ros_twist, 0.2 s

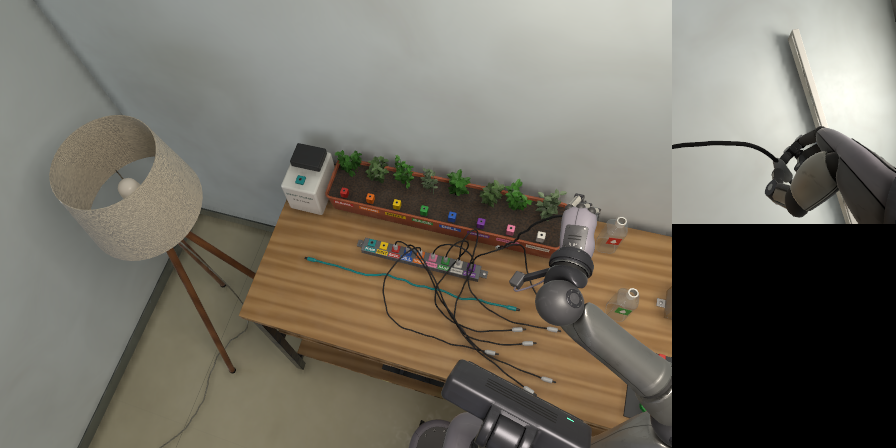R 451 -56 1529, 69 -28 -66, 72 18 67, 2, tips 15 28 90, 16 48 91, 6 38 53, -8 37 47. Base. Camera -76 79 2460, 38 27 -89, 32 -94 -15

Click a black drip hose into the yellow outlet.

twist: {linear: {x: -0.131, y: 0.027, z: 0.037}, angular: {x: 0.01, y: 0.03, z: 0.01}}
gripper: {position: 0.000}
thumb: {thumb_x: 0.002, thumb_y: 0.014, thumb_z: -0.013}
index: {index_x: 0.006, index_y: -0.015, index_z: -0.013}
middle: {middle_x: 0.000, middle_y: 0.000, middle_z: 0.000}
ring: {ring_x: 0.000, ring_y: 0.000, ring_z: 0.000}
cmd_vel: {linear: {x: 0.000, y: 0.000}, angular: {z: 0.00}}
